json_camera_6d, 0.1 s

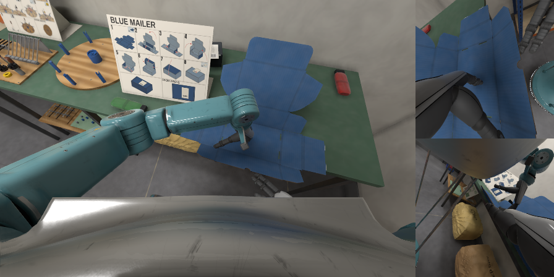R 216 220 530, -13 27 95, -53 -83 17, 27, tips 56 104 74, 27 143 97, 6 148 107. L 90 20 576, -45 49 75, -82 10 -56, 96, tips 17 31 114, 22 -116 120, 3 -128 118. Base. Head 0 63. Camera 1368, 0 -45 -89
{"right": {"position": [0.216, 0.220, 0.530], "rotation": [-0.838, 0.485, -0.250, -0.530, -0.831, 0.166], "gripper": 0.027, "thumb": [0.056, 0.104, 0.074], "index": [0.027, 0.143, 0.097], "middle": [0.006, 0.148, 0.107]}, "left": {"position": [0.090, 0.020, 0.576], "rotation": [0.347, 0.869, -0.354, -0.820, 0.099, -0.564], "gripper": 0.096, "thumb": [0.017, 0.031, 0.114], "index": [0.022, -0.116, 0.120], "middle": [0.003, -0.128, 0.118]}, "base": [0.000, 0.000, 0.000], "head": [0.001, 1.100]}

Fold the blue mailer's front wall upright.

{"right": {"position": [0.226, 0.187, 0.522], "rotation": [-0.840, 0.482, -0.250, -0.526, -0.836, 0.159], "gripper": 0.030, "thumb": [0.056, 0.104, 0.075], "index": [0.027, 0.143, 0.096], "middle": [0.004, 0.154, 0.101]}, "left": {"position": [0.087, 0.025, 0.583], "rotation": [0.341, 0.866, -0.365, -0.802, 0.065, -0.594], "gripper": 0.096, "thumb": [0.017, 0.031, 0.114], "index": [0.022, -0.117, 0.119], "middle": [0.005, -0.123, 0.124]}, "base": [0.000, 0.000, 0.000], "head": [0.000, 1.099]}
